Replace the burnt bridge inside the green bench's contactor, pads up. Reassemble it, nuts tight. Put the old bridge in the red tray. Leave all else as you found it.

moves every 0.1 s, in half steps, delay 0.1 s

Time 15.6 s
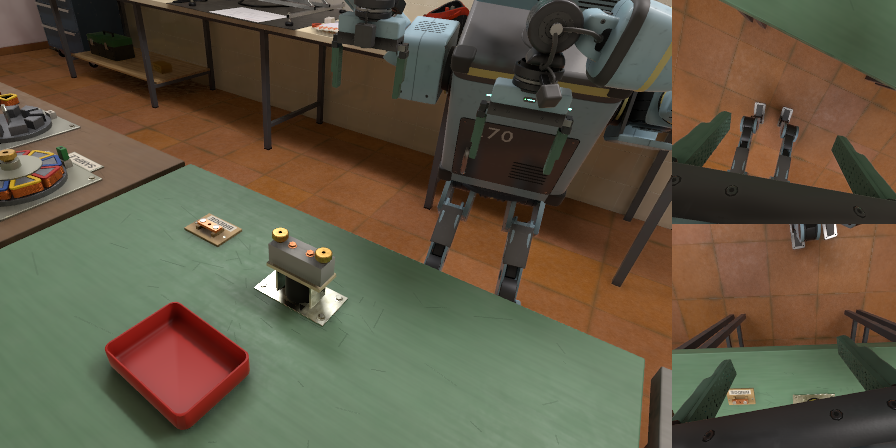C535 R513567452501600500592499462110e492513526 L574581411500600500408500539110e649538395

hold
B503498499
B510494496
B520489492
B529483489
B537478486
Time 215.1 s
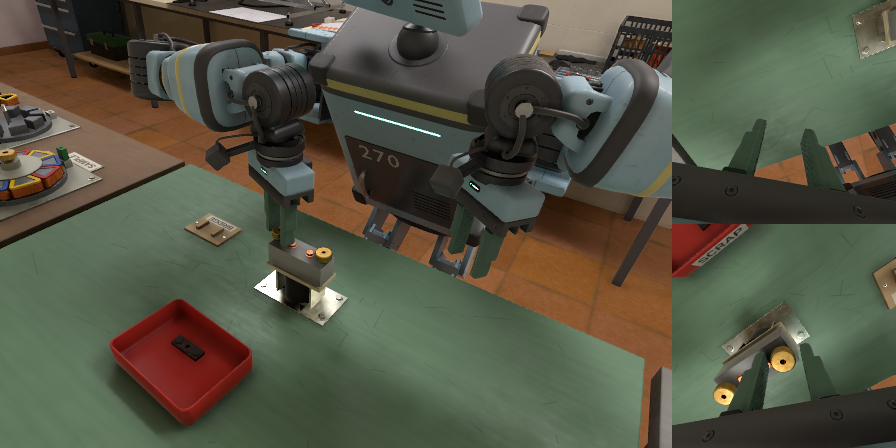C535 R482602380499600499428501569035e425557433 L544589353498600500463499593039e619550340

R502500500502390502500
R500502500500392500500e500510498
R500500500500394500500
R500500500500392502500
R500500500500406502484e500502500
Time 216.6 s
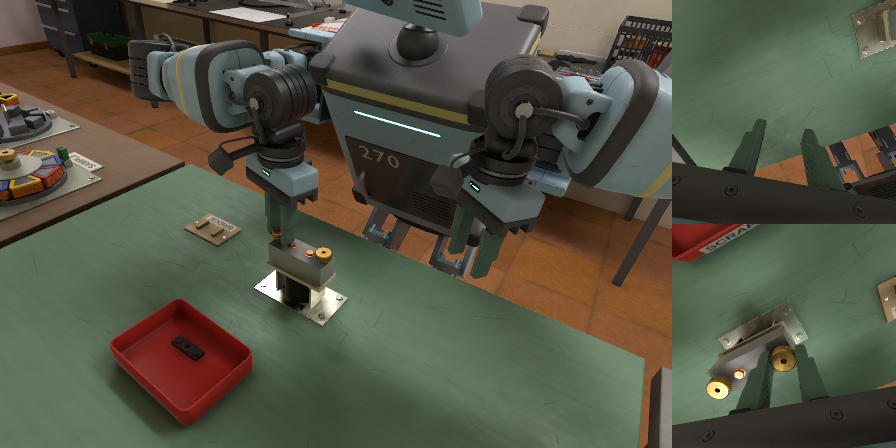C535 R482602380499600499449500586025e425556432 L544589353498600500463499593039e619550340

R498500502498608498500
R498500502498610500500
R498500502498610500500
R498500502498610500500e501482504
R498500502498608500500
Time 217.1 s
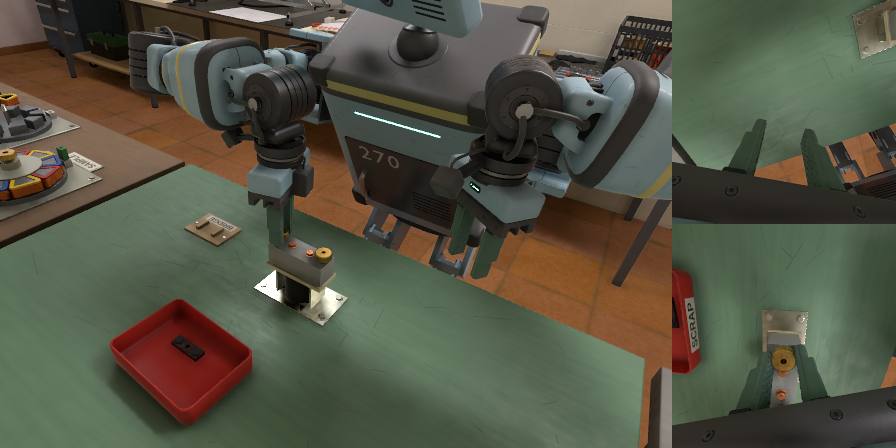C535 R482602380499600499548501588025e425552433 L544589353498600500463499593039e619550340

R498500502498608500500
R497500504498608498500e499482508
R497500504498610498500
R499498504500610498500
R499498504500610498500e503482505
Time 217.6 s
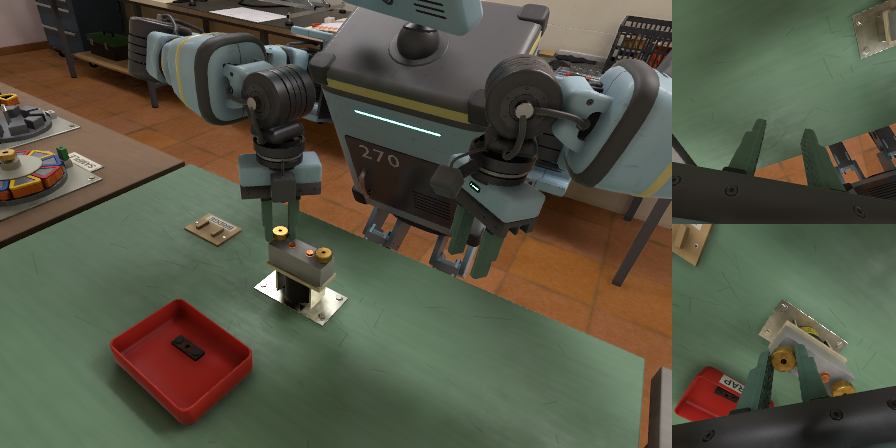C535 R482602380499600498600501504025e425548434 L544589353498600500463499593039e619549340

R499498504500608498500
R499498504500608498500
R500498502498610498500e503478506
R502498502499608496500
R502498502499608496500
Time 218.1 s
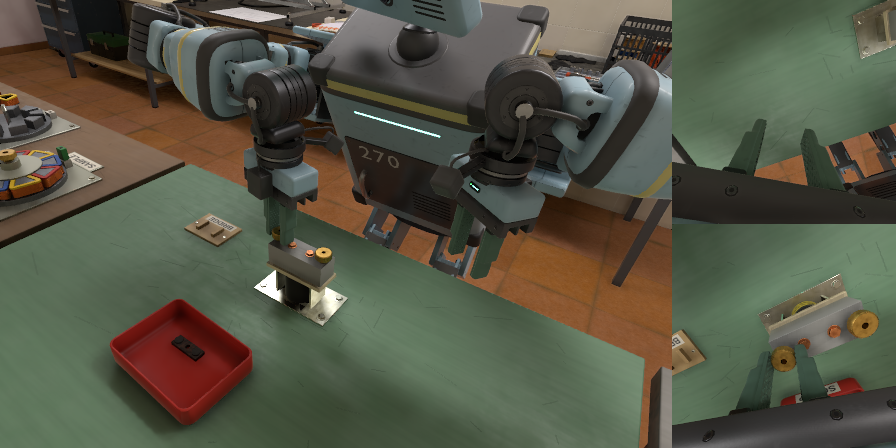C535 R482603380498600499555500416025e427543435 L544589353498600500463499593039e619549340

R502498502498610498500e505478507
R502498502498610498500
R502498500498600498500
R502498500498562498500
R502498500498522500500
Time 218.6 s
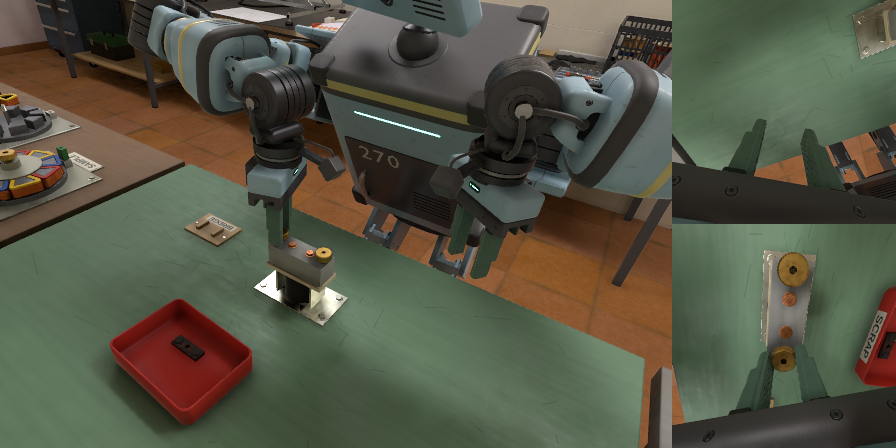C535 R482603380499600500462499407025e428539436 L543589353499600500463499593039e619550340

R502498500498504500500
hold
R502498500498492500511
R502498500498452500500e498502502
R500500500500412502500
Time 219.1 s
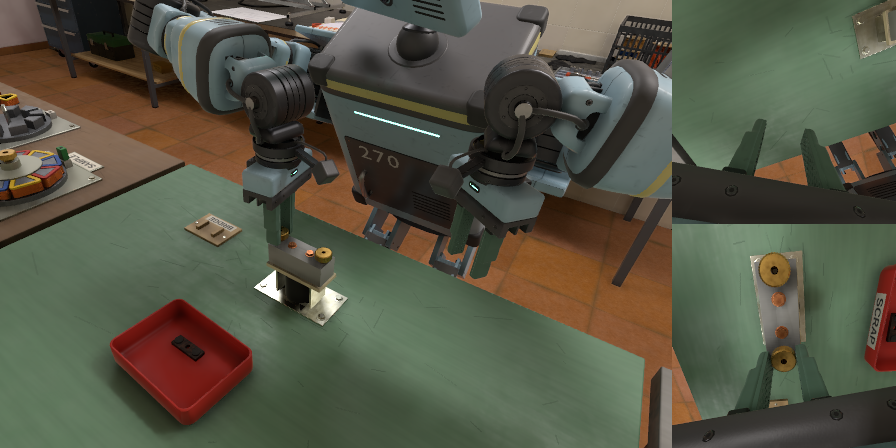C535 R482602380499600499465499406036e428539437 L544589353498600500463499593039e619550340

R498500500500396502500
R498500500500392502500e492520497
R500500500500392502500
R500500500502390502500
R500502500502390502500e497518495
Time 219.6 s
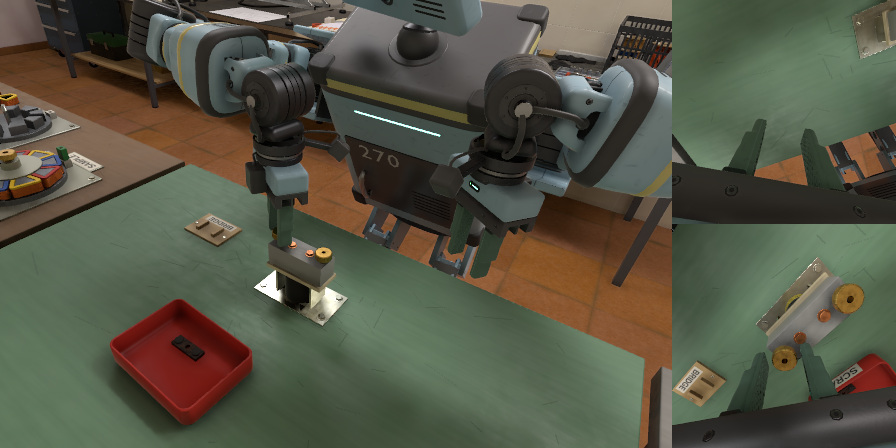C535 R482602380499600499559499419036e426545435 L544589353498600500463499593039e619549340

R500500500500392502500
R500500500500392502500
R500500500502392502500e499518494
R500500500502390502500
R500500500500390502500e496512499
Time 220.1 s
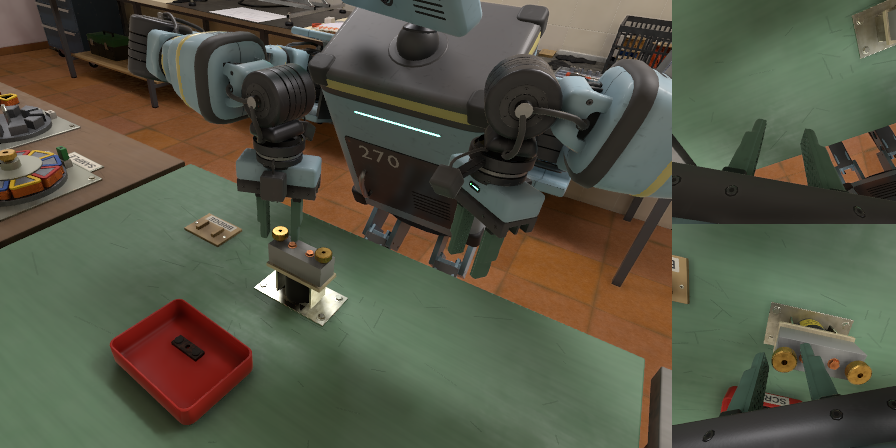C535 R482602380499600499600501509036e425550434 L544589353499600500463499593039e619550340

R500502500500392502500
R500500500502392502500
R500500500502392502500e501510496
R500500500500392502500
R500500502500390502500
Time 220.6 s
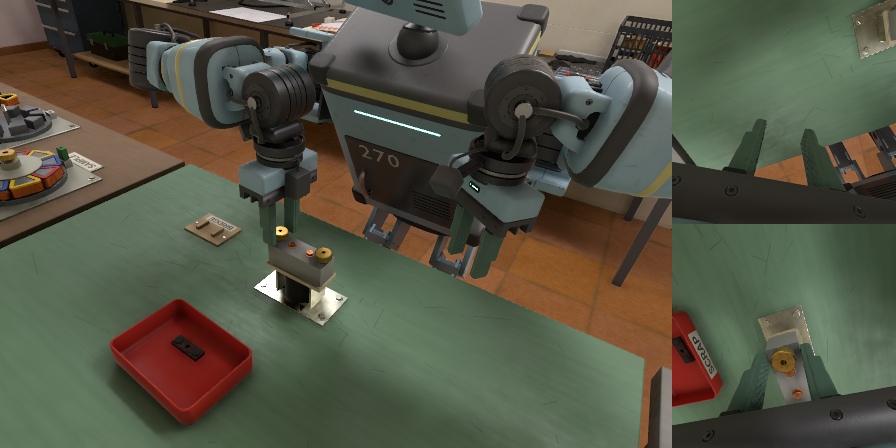C535 R482602380499600499543502590036e425553434 L544589353499600500463499593039e619549340

R500500500502390502500e501512496
R500500500502392502500
R500500500502392502500
R500500500500392502500e498508498
R500502500500390502500
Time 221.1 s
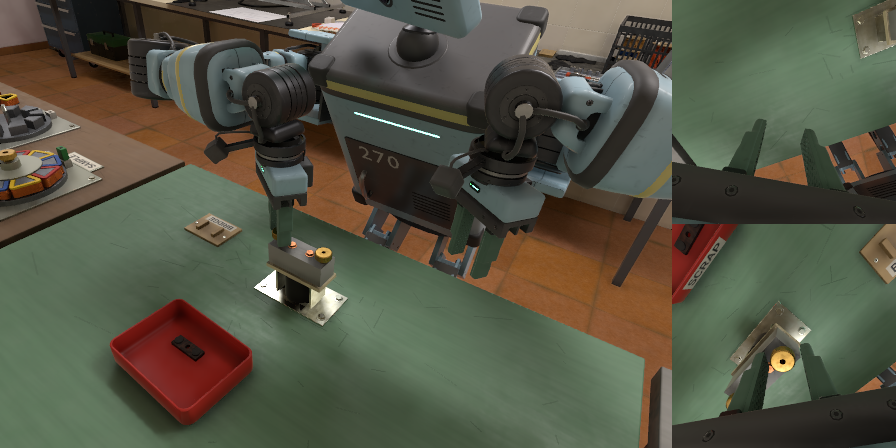C535 R482602380499600499445500583036e425557433 L544589353498600500463499593039e619550340

R500500500502390502500
R500502500502392500500e500508498
R500500500502392500500
R500500500500390502500
R502500500500392502500
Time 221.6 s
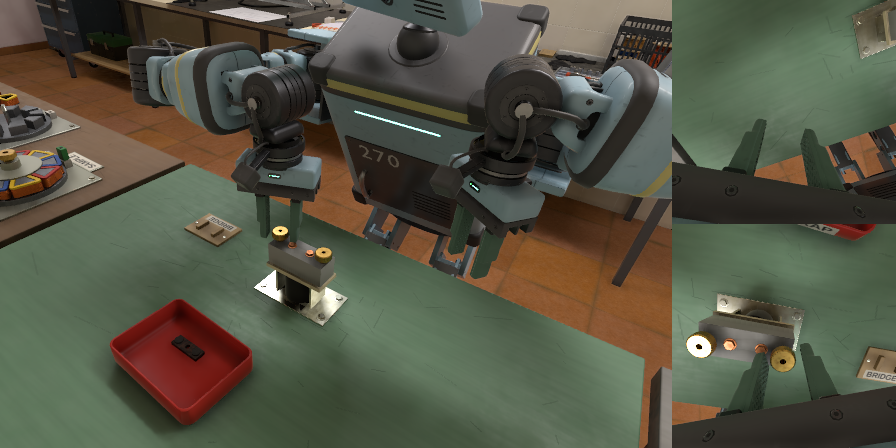C535 R482602380499600499400499495036e425560432 L544589353498600500463499593039e619550340

R500500500502406502483e503504496
R500500500500482500500
R500500500498564498500
R500500500498602498500e500492502
R500500500500610498500
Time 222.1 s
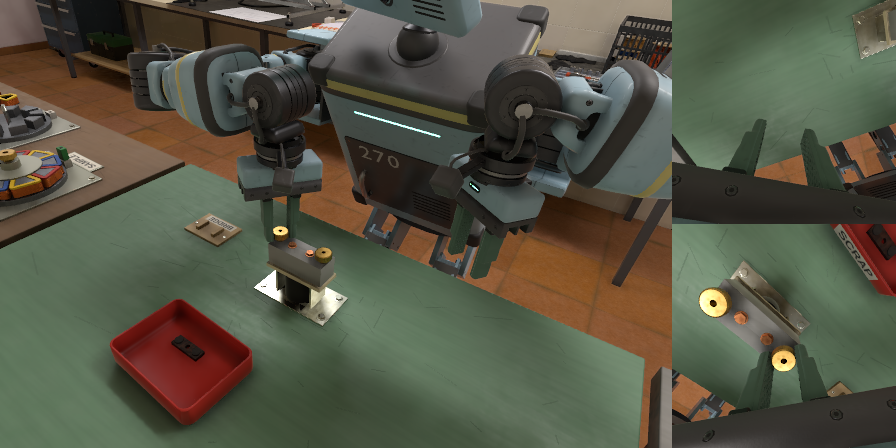C535 R482602380499600498402499480025e425560432 L544589353499600500463499593039e619550340

R500500500500610498492e499484504
R500500500498610498500
R500500500498610498500
R498500500498610498500
R498500500498610498500e497488504
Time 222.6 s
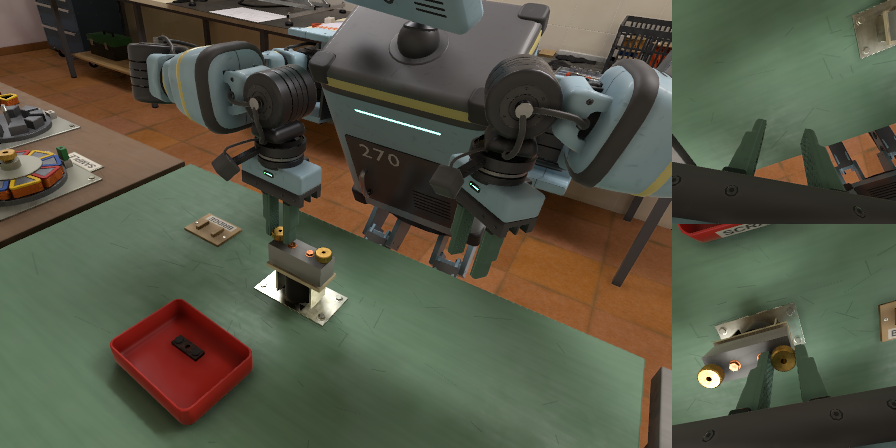C535 R482602380499600499433500574025e425557432 L544589353498600500463499593039e619549340

R498500500498610498500
R498500502498608498500e499484506
R498500502498608498500
R498500502498610498500
R498500502498610500500e499484506
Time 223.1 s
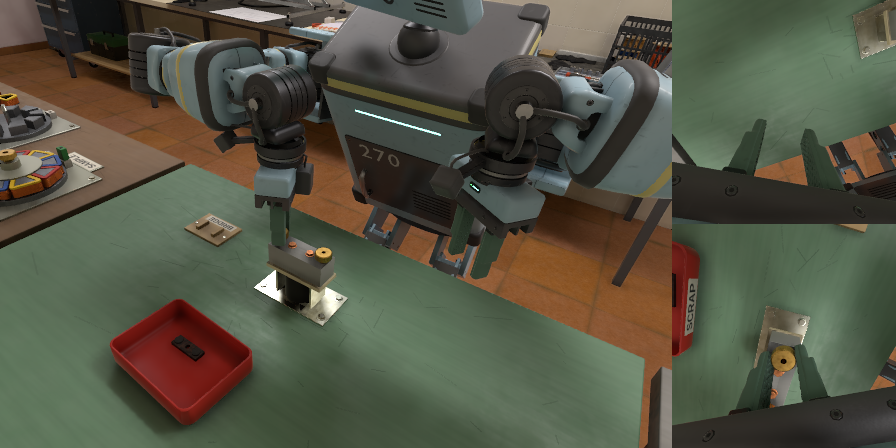C535 R483603380499600499529501596025e425554433 L544589353498600500463499593039e619549340

R498500502498610500500
R497500504498608500500
R497498504498610500500e501480506
R499498504500610498500
R499498504500608498500
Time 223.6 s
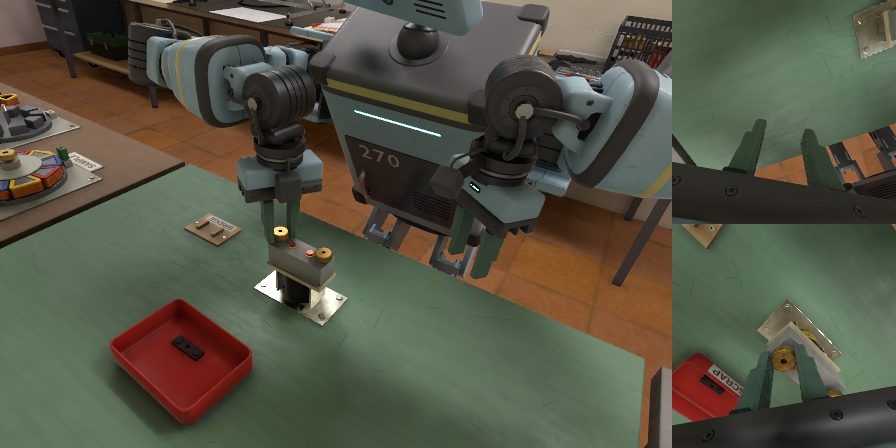C535 R482603379499600499597501523025e425549434 L544589353499600500463499593039e619550340

R499498504498608498500e501482506
R499498504498608498500
R499498504501608496500
R502498502501610496500e501480508
R502498502499610496500
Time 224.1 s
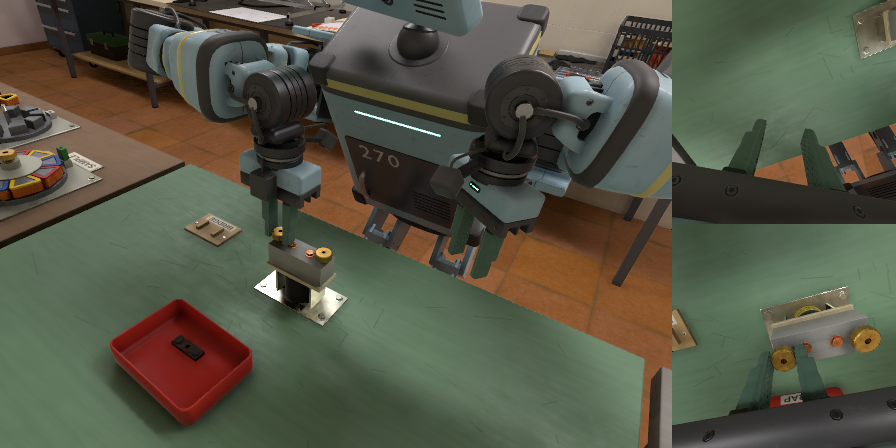C535 R482603380499600499570500428025e426544435 L544589353498600500463499593039e619550340

R502498502498608498500
R502498502498608498500e505476507
R502498502498610498500
R502498500498602498500
R502498500496562497500
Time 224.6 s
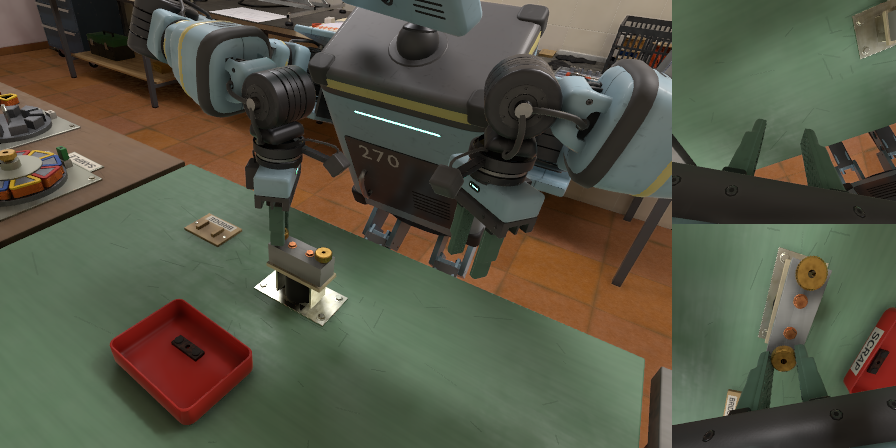C535 R482603380498600500475499403025e428539436 L544589353498600500463499593039e619549340

hold
R502498500498502500500
hold
R502498500498492500511
R502498500500454500500e498504500
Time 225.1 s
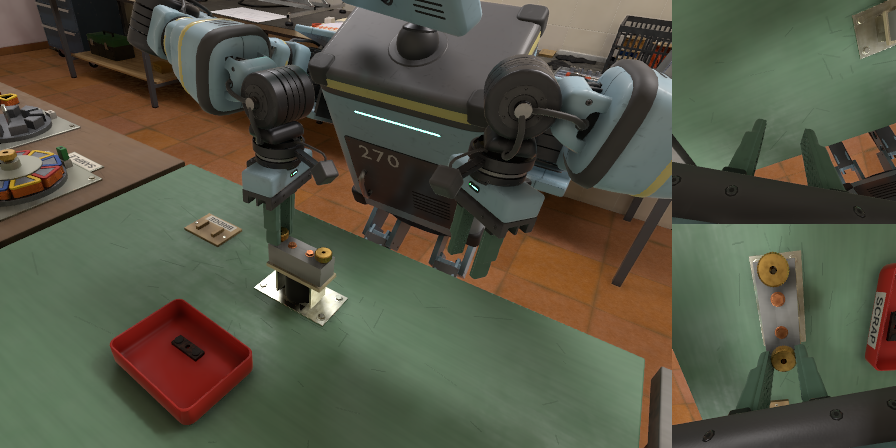C535 R482603380499600499458499409025e428539436 L543589353499600500463499593039e619549340

R500498500500412502500
R500500500500394502500
R500502500500392502500e494518497
R500500500500392502500
R500500500500392502500
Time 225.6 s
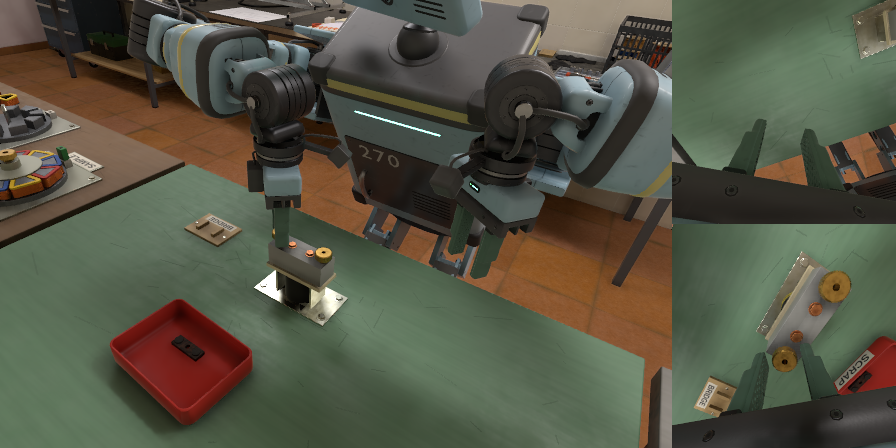C535 R482603380499600499540499408036e426544436 L544589353499600500463499593039e619550340

R498500500502390502500e497518495
R498500500502390502500
R500500500500392502500
R500502500500392502500e499514496
R500500500502392502500
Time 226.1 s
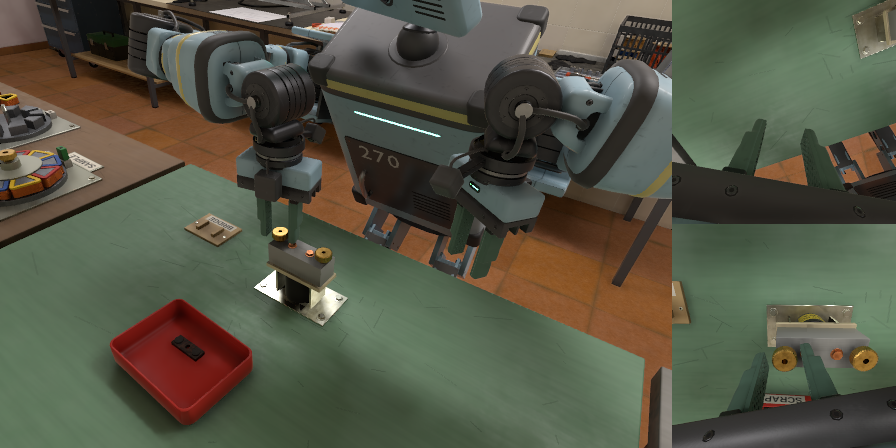C535 R482603380499600498599500488036e425549435 L544589353498600500463499593039e619550340

R500500500502390502500
R500502500500390502500e498512498
R500500500500390502500
R500500500502392502500
R500502500502392502500e501516494
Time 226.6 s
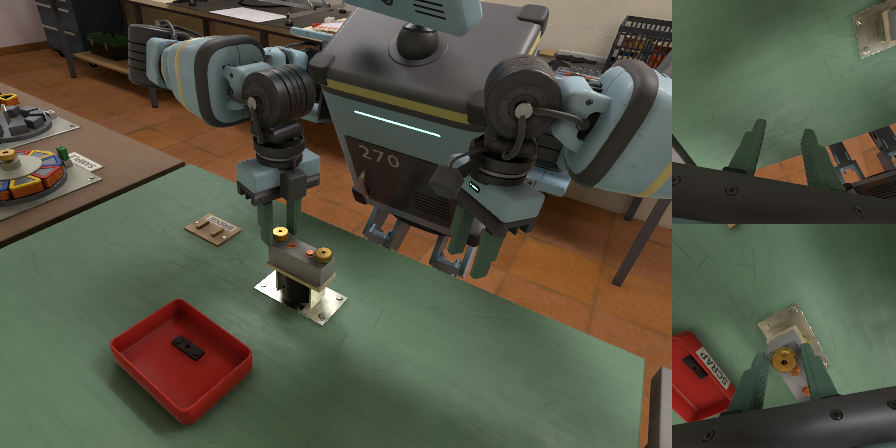C535 R482602380499600498561502579036e425553434 L544589353498600500463499593039e619550340

R500500500500390502500
R500500500500392502500e501512496
R500500500502392502500
R500500500502392502500e498510498
R500500500502390502500
